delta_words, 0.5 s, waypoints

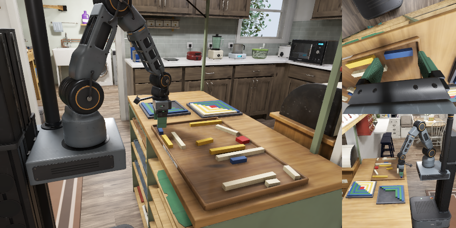R -43 376 918, -1 100 1, -22 -1 98, 84. Base. Camera 435, 1 35 94, 100 -2 0

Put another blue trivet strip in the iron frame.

R down 28 near 2 tipnear 1 cw 1 B500500500
